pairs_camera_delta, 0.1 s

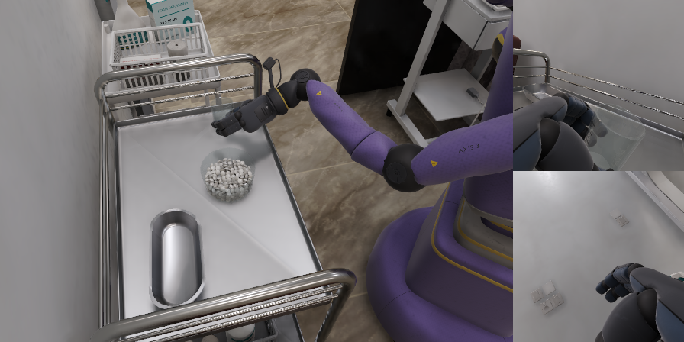R 362 -395 773, -42 72 -55, -83 -55 -9, 83, tips 17 -11 104, 26 92 107, 7 92 107. L -75 -115 881, -76 19 62, 42 -59 69, 40, tips 17 -10 106, 26 -65 107, 7 -65 107. Camera 1362, 1 -63 -78

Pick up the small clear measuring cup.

R: position x=+0 y=+0 z=+0 rotation rx=+0.1 ry=+0.0 rz=+0.0 | L: position x=+0 y=-1 z=-21 rotation rx=-8.1 ry=+4.9 rz=+1.1 grip=-15 thumb thumb_x=+2 thumb_y=-26 thumb_z=-5 index index_x=+0 index_y=+18 index_z=-5 middle middle_x=+0 middle_y=+10 middle_z=-2
